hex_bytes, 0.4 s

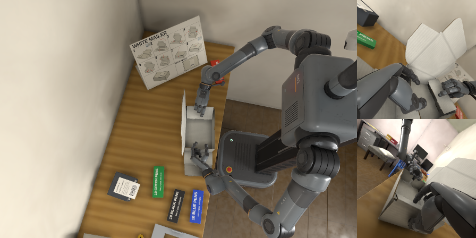R 120 1249 485, -10 95 -29, -28 -30 -91, 24, tips 16 19 123, 26 73 124, 6 44 71, -13 41 63. L 110 1239 281, 21 17 96, 97 -14 -19, 22, tips 20 -19 124, 26 -72 125, 6 -44 75, -13 -40 67. Base. Camera 1309, -1 94 33, 100 1 0

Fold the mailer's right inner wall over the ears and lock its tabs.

7FB7E07FF800800800EE380D83A7F380A7CC7F38008037EE8008007F2800800800800800800AD27E28027F88037F47FF800800800800800800800800800
